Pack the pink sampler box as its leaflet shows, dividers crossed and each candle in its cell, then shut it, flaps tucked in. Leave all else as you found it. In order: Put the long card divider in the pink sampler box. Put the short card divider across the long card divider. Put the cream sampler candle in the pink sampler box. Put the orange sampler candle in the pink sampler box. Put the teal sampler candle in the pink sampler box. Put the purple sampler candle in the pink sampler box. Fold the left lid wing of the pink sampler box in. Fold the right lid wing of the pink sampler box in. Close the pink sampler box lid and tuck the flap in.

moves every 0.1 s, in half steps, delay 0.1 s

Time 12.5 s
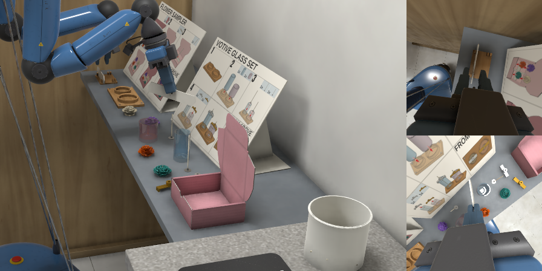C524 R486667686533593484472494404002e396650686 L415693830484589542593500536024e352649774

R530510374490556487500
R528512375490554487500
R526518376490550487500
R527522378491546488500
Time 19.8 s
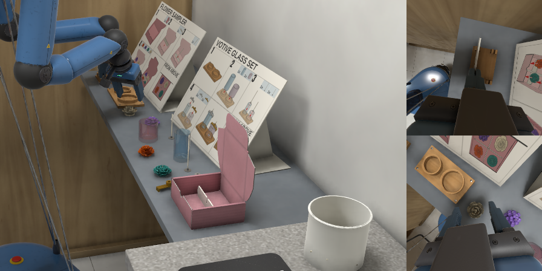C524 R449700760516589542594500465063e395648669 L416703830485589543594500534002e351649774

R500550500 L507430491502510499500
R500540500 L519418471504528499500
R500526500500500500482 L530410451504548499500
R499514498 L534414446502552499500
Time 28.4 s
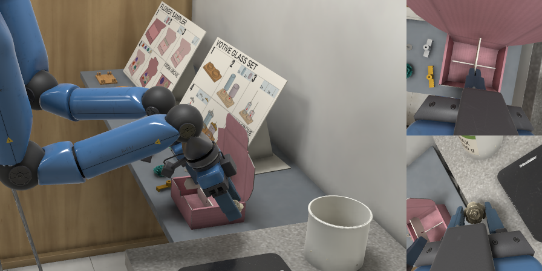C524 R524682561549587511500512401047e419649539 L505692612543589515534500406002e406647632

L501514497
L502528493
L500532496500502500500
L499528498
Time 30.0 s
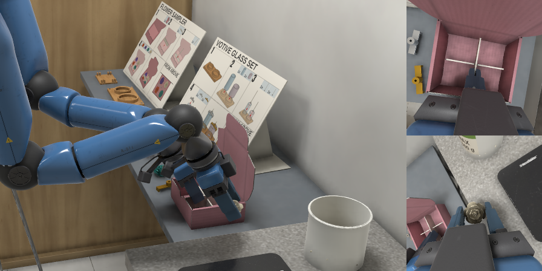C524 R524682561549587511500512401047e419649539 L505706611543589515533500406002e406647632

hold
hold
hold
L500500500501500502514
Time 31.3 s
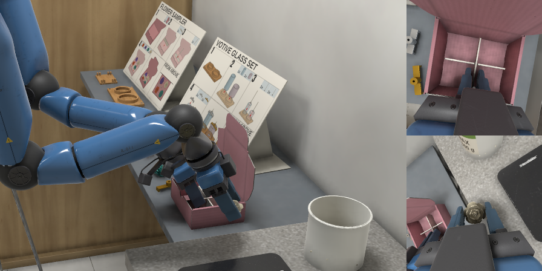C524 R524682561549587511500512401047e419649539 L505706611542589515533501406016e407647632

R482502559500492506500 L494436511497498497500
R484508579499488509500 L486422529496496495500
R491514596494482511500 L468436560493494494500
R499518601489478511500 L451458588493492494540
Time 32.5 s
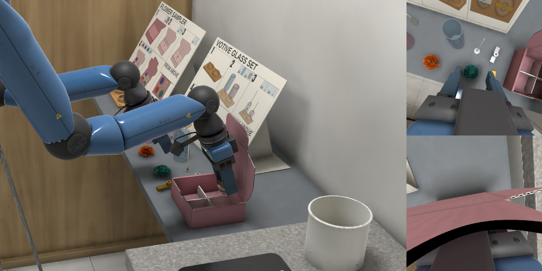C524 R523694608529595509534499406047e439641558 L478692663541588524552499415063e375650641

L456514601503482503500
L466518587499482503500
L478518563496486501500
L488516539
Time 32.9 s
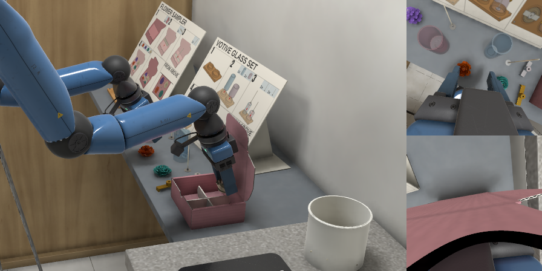C524 R522694608529595510534499406047e439641558 L469695683536589529562500422063e374650638

L495508519500496500500
R499498498
hold
L500500500
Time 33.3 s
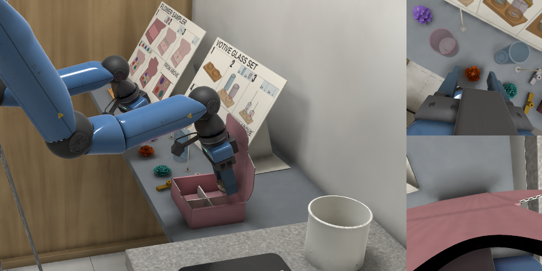C524 R523694608529595510534499406047e439641558 L468697687535589529564500423063e375650638

R500502500
R506516498
R509530496
R506532498
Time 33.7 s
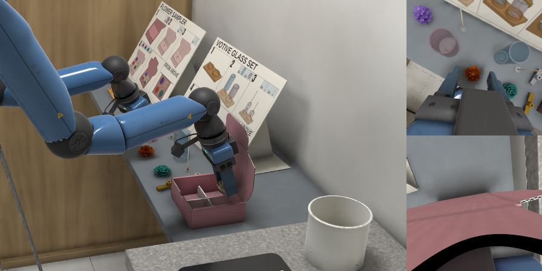C524 R523696608529595510534499406047e439641558 L468697687535589529564500423063e375650638

R502528499503500501500
R500520500
R500514500500500500500
R498512505
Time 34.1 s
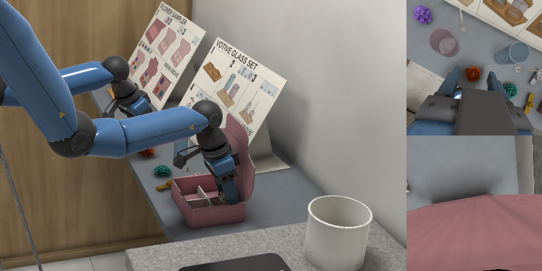C524 R524703608529595511534500406047e440641558 L468697687535589529564500423063e375650638

R497514508
R498518505
R498522501
R500522500
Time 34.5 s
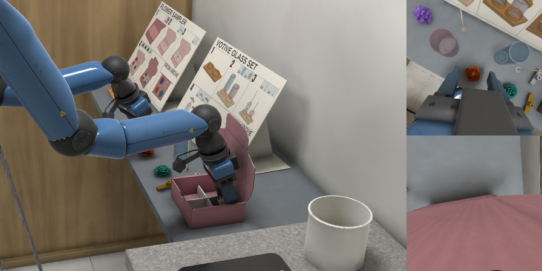C524 R523707609529595510534500406047e440640559 L468697687535589529564500423063e375650638

R499520498500500500503
hold
R500502500
hold
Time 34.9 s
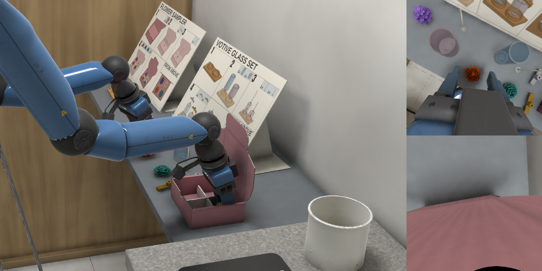C524 R523710609529595510534500406047e441640559 L468697687535589529564500423063e375650638

hold
hold
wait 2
R500484500 L503516501
R498466501 L503536501
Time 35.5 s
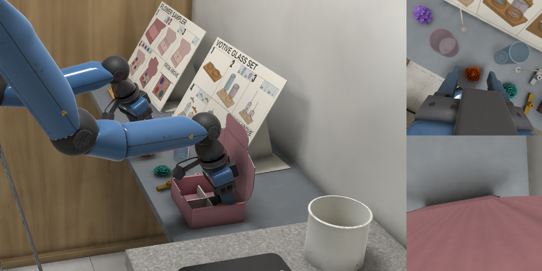C524 R524710609529595510534500406050e441640559 L468697687535589529564500423063e375650638

R498454501 L503546501
R497448499 L502548499500502500500
R491442493 L500542500
R479442485 L498530501500500500480
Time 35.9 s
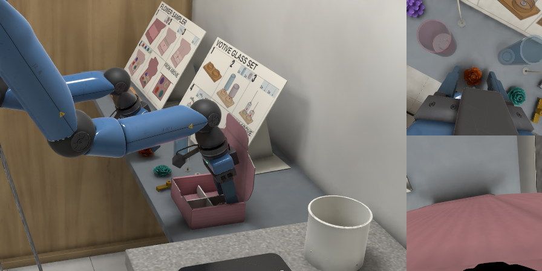C524 R523699609529595510534500406050e439641558 L469708687535589529564500423063e376650638

R460452475 L497514499
R446462468500500500513 L499502498
R451472470
R466482479
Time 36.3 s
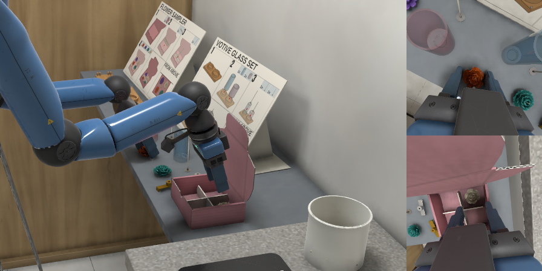C524 R514689603529595511534500406050e430646552 L469711687535589529564500423046e376650638

R484492491
hold
hold
hold
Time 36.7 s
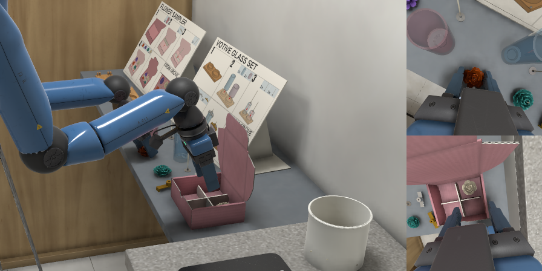C524 R511687601529595511534500406063e428646551 L469711687535589529564500423045e376650638

R499498498
hold
hold
hold
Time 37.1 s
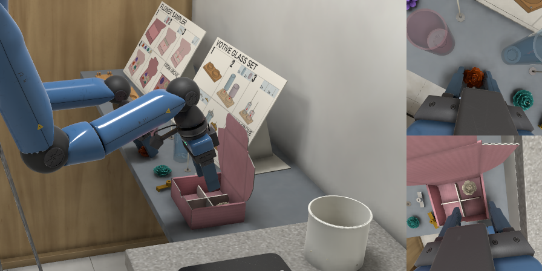C524 R511687601529595510534500406063e428646551 L469711687535589529564500423045e376650638

R483500511502488499500 L500482500
R465498525506474500500 L500460500
R450498548513460499500 L500440500
R444498570518446497500 L500426500
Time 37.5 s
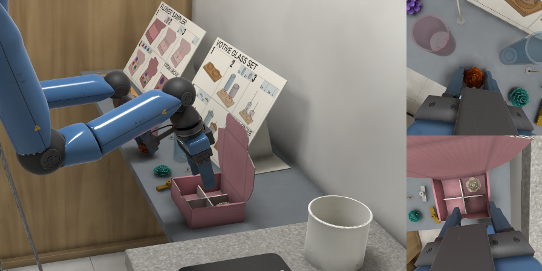C524 R506687605527595518547503412063e424647550 L469705687535589529564500423045e375650638

R446500590519440494500 L500418500
R451504605516440492500 L503420501
R454510611513440489500 L503438501
R455514610510440487500 L500458500
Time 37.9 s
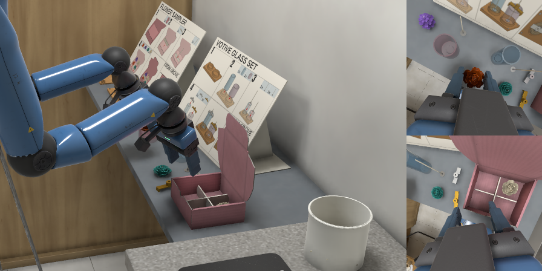C524 R494687626519590540581509442063e423647552 L469687687535589529564500423045e377650639

R456522606506442487500 L500480500
R458526601503446486500 L500494500
R464528588503452490500
R473528573500462496500
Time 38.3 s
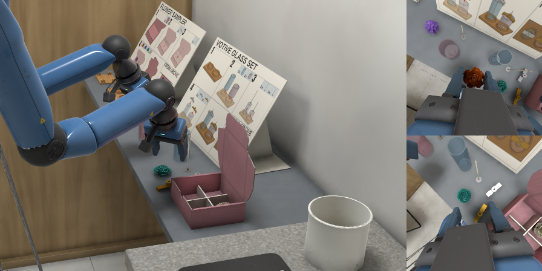C524 R484693649508587549598501482063e427644561 L469683687535589529564500423045e377650639

R484520552499474498500
R492512533502484499500
R495506515
R497500503
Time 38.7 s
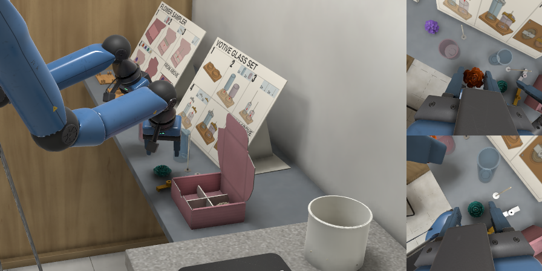C524 R481697659500587550600500499063e430641567 L469684687535589529564500423045e377650639

hold
hold
R501518497
R503536497
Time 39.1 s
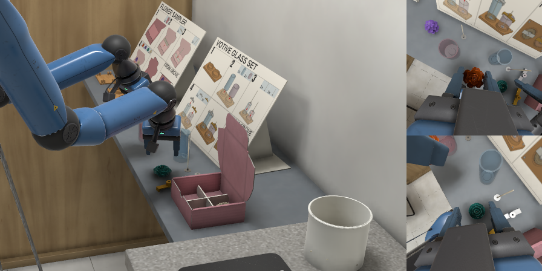C524 R480697659500586550600500499063e430641567 L469683687535589529564500423045e377650639

R501546497
R501548497
R499542498
R500528500
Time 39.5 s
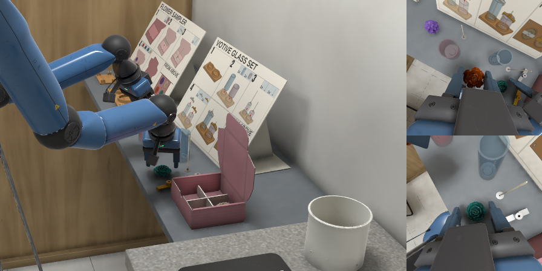C524 R481708658500586550600500499063e431641568 L469683687535589529564500423045e377650639

R500514500
hold
hold
R499500498498500501484
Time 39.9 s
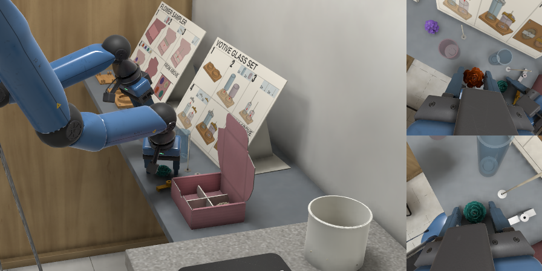C524 R481711658500586550600500499063e432640569 L469683687535589529564500423045e377650639

hold
hold
hold
hold
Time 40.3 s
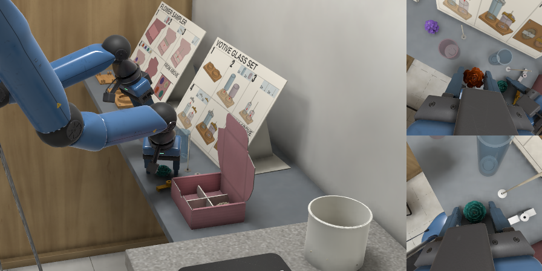C524 R481711658500587550600500499053e432640569 L469683687535589529564500423045e377650639

hold
hold
hold
R500480500
R500458500
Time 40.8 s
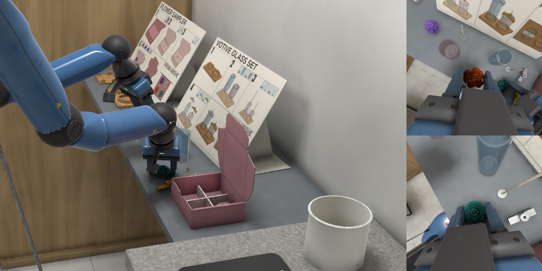C524 R481709658500587550600500499049e432640568 L469683687535589529564500423045e377650639

R502440495500502500500
R505428485501508502500 L501498497
R516424459503522503500 L509500486503502501500
R528426431504536505500 L521502470506506504500
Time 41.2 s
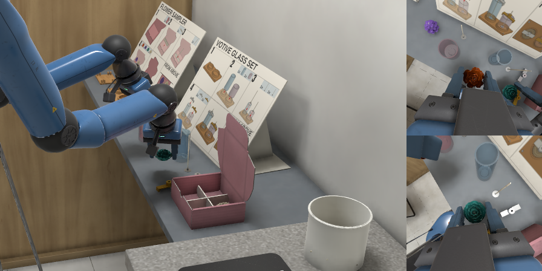C524 R482696656502587550600501494049e430642566 L470683687535589529564500423045e377650639

R539426418503544507500 L533504448506510504500
R545426418503548507500 L542506427504514505500
R549426418503550503500 L542508410500516506500
R550428420504550500500 L540508400495518504500
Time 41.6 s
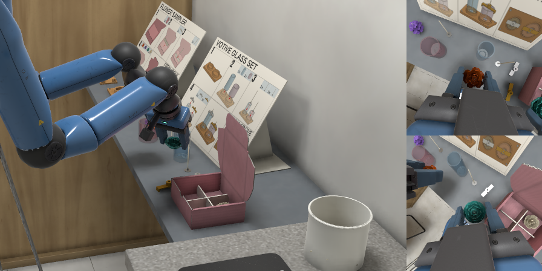C524 R492677636518585549590506457049e425647554 L479685671534590529555506417045e382650642

R550428420504548499500 L539506396492518501500
R551426417502548495500 L539502392491518499500
R549426416504548494500 L540500394490518497500
R546426415506548493500 L542500395490516497500
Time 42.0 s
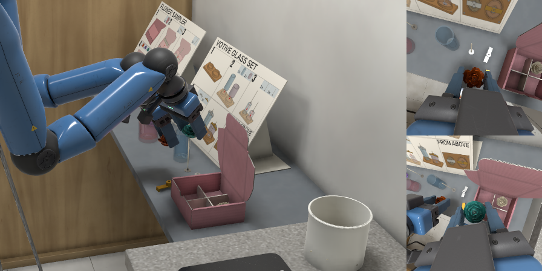C524 R503661618537583542568506427049e424647550 L488686647538591519543501410045e388650641

R543426414508546493500 L543508397491514499500
R541426413510546494500 L544516401493514503500
R535434420513544495500 L540524415493510509500
R529442432516538496500 L532530434496506512500
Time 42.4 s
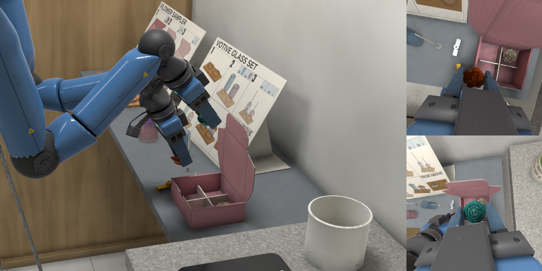C524 R511645599554578533540510409049e425648548 L497689626536593511535497406045e400649638

R522458453514528497500 L520528458499504513500
R515474473510518498500 L510520477500502511500
R506486487506510500500 L503510490500500506500
L499502498
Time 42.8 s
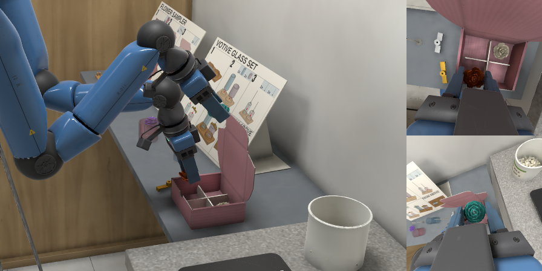C524 R515638592559574530526518405049e426647547 L500694619529595511534501406045e407647635

hold
R500500500
L500502500
L500516500
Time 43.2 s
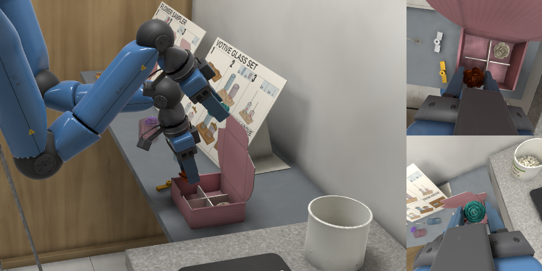C524 R515638592560574530526518405049e426647547 L500694619529595511534500406045e407647635

L501530502
L501532502
L500528500497500499500
L498520501
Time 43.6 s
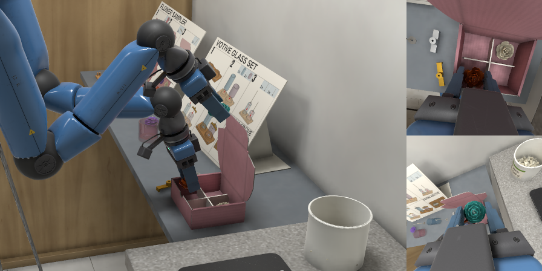C524 R515638592560574530526518405049e426647547 L501701620529595510534500406045e407647635

L498514501500500500500
L500512500
L501514497
L501518497
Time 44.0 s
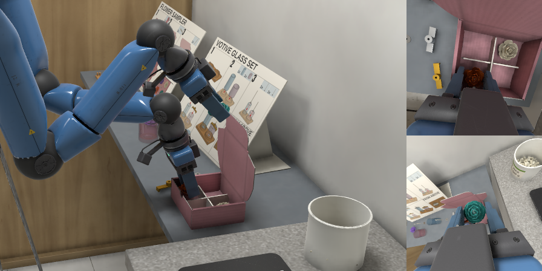C524 R515638592560574530526518405049e426647547 L501705620529595510534500406045e407647635

L500522500
L498522501
L498520501500500500503
hold
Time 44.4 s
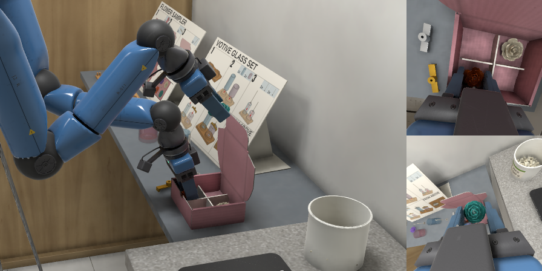C524 R515638592560574530526518405049e426647547 L500709619529595510534500406045e407647635

hold
hold
L500500500
hold
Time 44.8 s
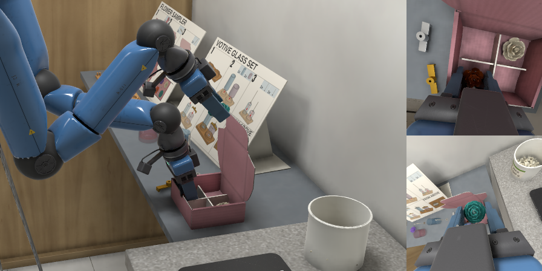C524 R515638592560574530526518405049e426647547 L500710619529595510534500406048e407647635

hold
L500482500
R500502500 L500462500
R497518503497500503500 L499448498
R494538507492500507500 L497440503
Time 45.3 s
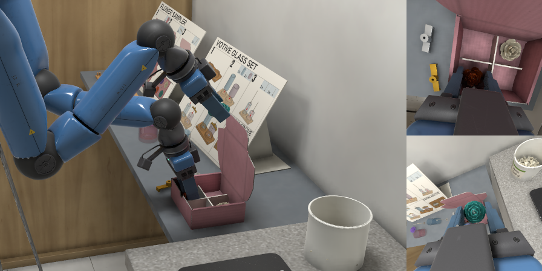C524 R515639592559575530526518405049e426647547 L501704619529595510534500406048e407647635

R492564512489498511500 L485438521499498498500
R490588519487496516500 L470442544496494495500
R486602525485494517500 L458450568495492493500
R485610527485494517500 L451458588496490495515
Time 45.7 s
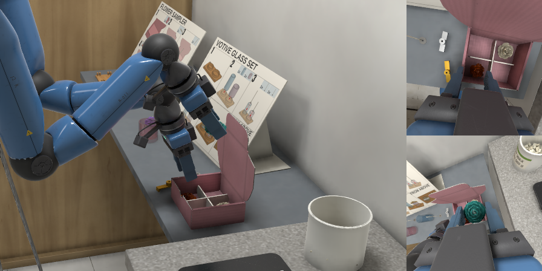C524 R513656595551583524526512404049e423648547 L496691626531595509536497407048e399649639

R483614528485492517500 L450464602496486495500
R482612526485490517500 L454470611499482496500
R482604520486492519500 L460478617501480497500
R484590513487494516500 L468486620501478497500
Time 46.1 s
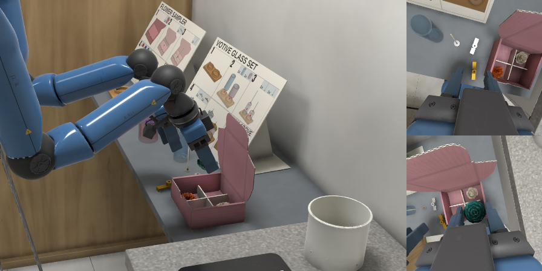C524 R510678600540590517531505405049e423648548 L486684646534594509545493411049e390650642

R486564508490496513500 L476492624504476499500
R489540504493496509500 L480496628506476498500
R494518502 L483498630507478497500
R498504501498500501500 L484502629508480499500
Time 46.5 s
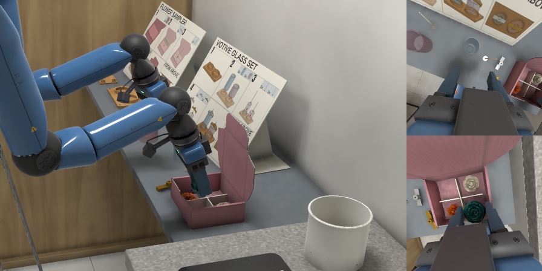C524 R507694602529595511534500406049e425647550 L480681676533593517560493421063e388650643

L485504631510480498500
L484504629511482496500
L484506629513484495500
L484510629514486497500
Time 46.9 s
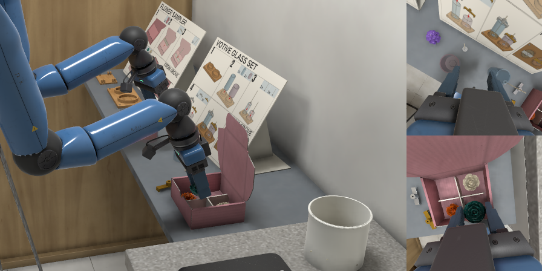C524 R507694603530595510534499406049e425647550 L476682705532590528571497429063e393650648

L481520626512488497500
L479532620509492496500
L478546601507494497500
L478554580
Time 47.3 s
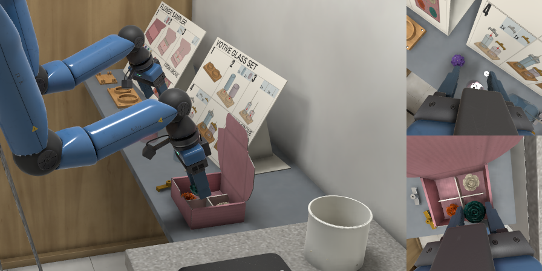C524 R507694603529595510534500406049e425647550 L472688732532587537576500434063e397648655

L483546550
L489532526
L494516511
hold
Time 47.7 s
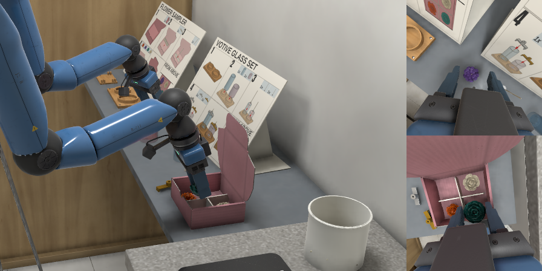C524 R507694603530595510534499406049e425647550 L469697741532587538576500435063e398648658

hold
hold
R500498500488500496500
R501498497476500492500
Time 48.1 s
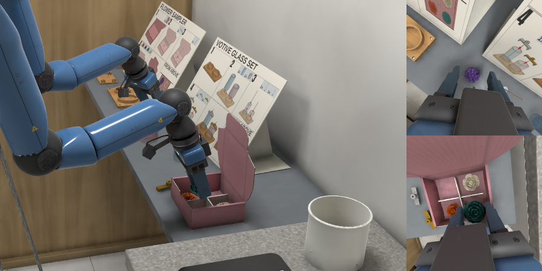C524 R507694602530595509534498406049e425647551 L469697741532587538576500435063e398648658

R501500497465500488500
R503500497457500485500
R501508497460500486500
R502518499472500490500
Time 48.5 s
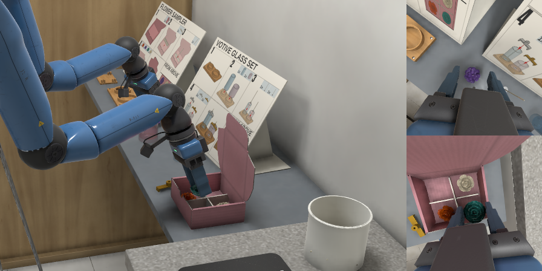C524 R507694602539590483532469411049e427645557 L469697741532587538576500435063e398648658

R499526498485500495500 L500500500
R499526498
R500524500502500499500
R500518500504500500500
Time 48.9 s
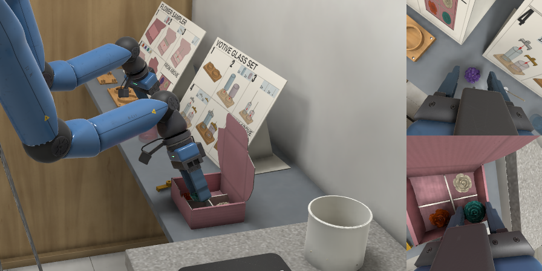C524 R507700602542587474531459414049e427645559 L469697741532587538576500435063e398648658

R498510501508500503500
R498506501508500503500
R500506500508500503500
R500504500510500503500
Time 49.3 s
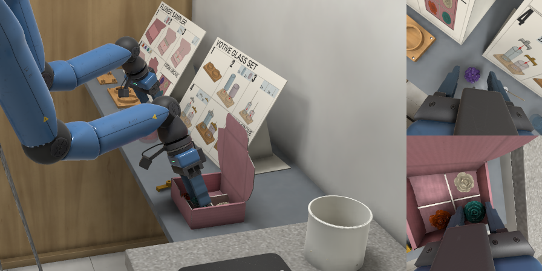C524 R507703602541589478532464412049e427645558 L469697741532587538576500435063e398648658

R500504500510500503500
R500504500510500503500
R500506500510500503500
R500508500508500503500
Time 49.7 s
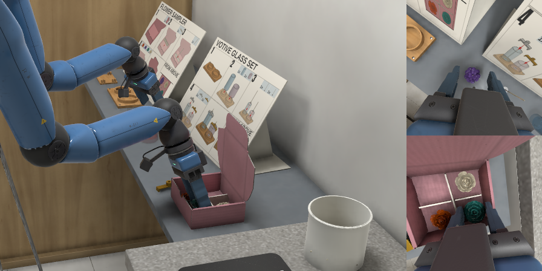C524 R507703602539591484532471410049e427646556 L469697741532587538576500435063e398648658

R498508501508500503500
R498506501510500503500
R500506500510500503500
R500506500510500503500
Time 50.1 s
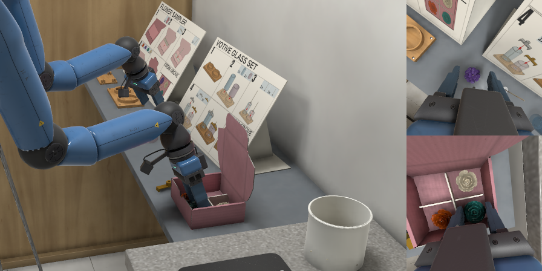C524 R507705602536593491533478408049e426646554 L469697741532587538576500435063e398648658

R498508501508500503500
R498506501508500503500
R501506502510500503500
R501506502510500503500
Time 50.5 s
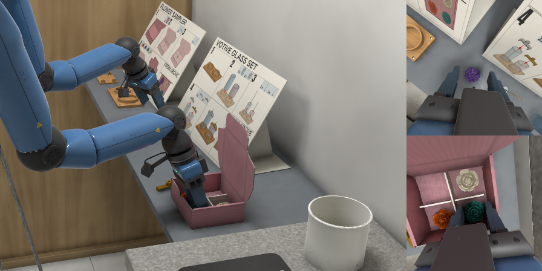C524 R507707602534594497533485407049e426647553 L469697741532587538576500435063e398648658

R498506501508500503500
R498506501510500503500
R498506501510500503500
R498506501508500503500
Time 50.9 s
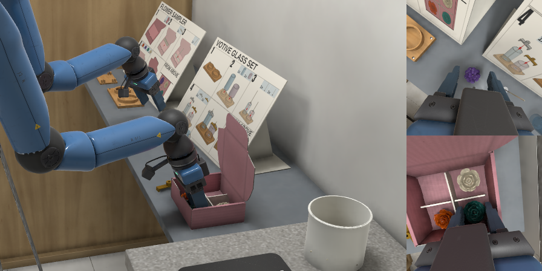C524 R507709603532595504533493406049e425647551 L469697741532587538576500435063e398648658

R501504502508500503500
R501506502508500503503
R498504501505500502500
hold
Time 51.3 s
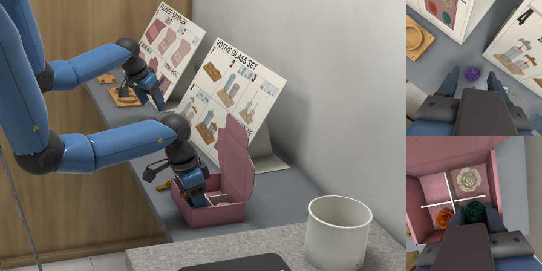C524 R507710603529595510533499406050e425647550 L469697741532587538576500435063e398648658

R500500500
hold
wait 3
R500482500 L500516500
R500466500 L503536501
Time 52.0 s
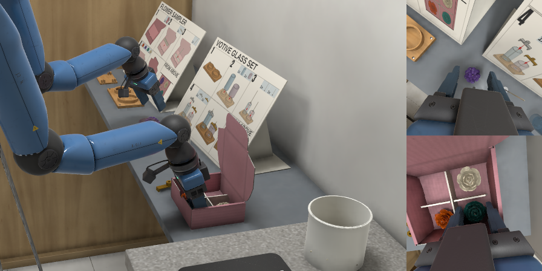C524 R507710603529595510534500406052e425647550 L469697741532587538576500435063e398648658

R498454501 L503546501499500498500
R499444496500496500500 L503548501
R494434481496486500500 L500542500
R493432462489472500500 L499530498500500500483
